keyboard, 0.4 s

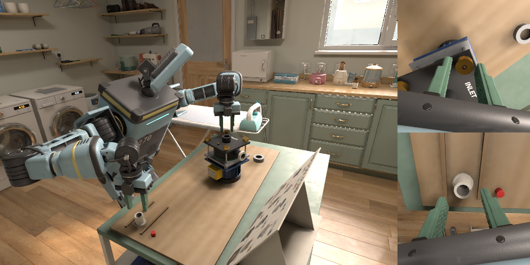R -232 542 662, 0 100 -1, 97 0 -26, 48. L 107 425 1022, 1 100 1, 100 -1 3, 34. Base. Camera 633, -2 39 92, 100 5 0

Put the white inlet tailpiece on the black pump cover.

L> a8 r23 s6 q34
